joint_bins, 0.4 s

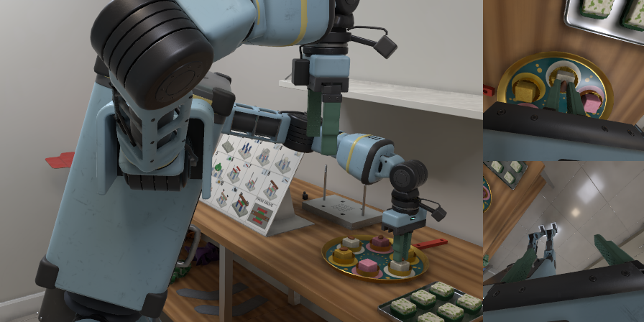R joints 16 121 40 121 -44 100 -133, 290 -320 442, 0 0 -100, 0 -100 0, 110. L joints 97 15 -94 59 84 -78 -12, 595 114 47, 0 0 -100, -85 -53 0, 13. Torso joints 468. Base. Camera 138 -1075 603, 4 97 -25, 100 -4 2

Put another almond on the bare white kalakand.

128 128 128 128 128 128 128 255 128 128 128 128 128 128 128 66 128 128 128 128
